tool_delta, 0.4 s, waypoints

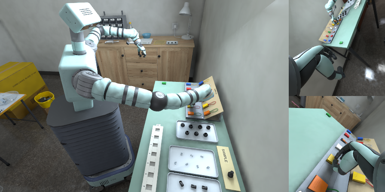R 262 657 715, -17 99 0, 17 3 98, 0, tips 15 29 91, 16 44 92, 5 37 62. L -53 526 1231, 0 100 0, -75 0 66, 16, tips 14 -19 90, 14 -60 92, 5 -36 62. Base. Camera 688, -4 62 79, 100 6 0

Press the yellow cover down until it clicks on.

R498500511t500506500i500499500m500500499 L500500500500500500501t501500501i500500500m500499500 B500500500
